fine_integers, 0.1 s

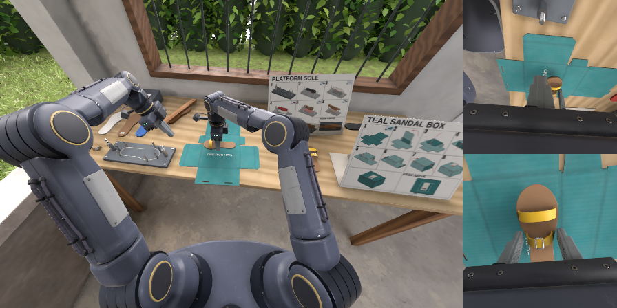R 587 58 57, 1 1 -100, 100 -6 0, 53. L 543 248 163, -2 -40 -91, 100 -5 0, 0. Base. Head 0 51. Camera 50 1 634, 63 0 -77, 0 -100 0
58680,5817,5735,-22815,-21579,-131,5332,54311,24824,16327,20468,19438,-4315,0,0,0,0,-43,8838

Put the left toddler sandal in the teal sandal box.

58621,5732,3059,-22819,-21576,-128,4346,54324,24829,16313,20469,19440,-4320,49,1,-27,1,-66,8830
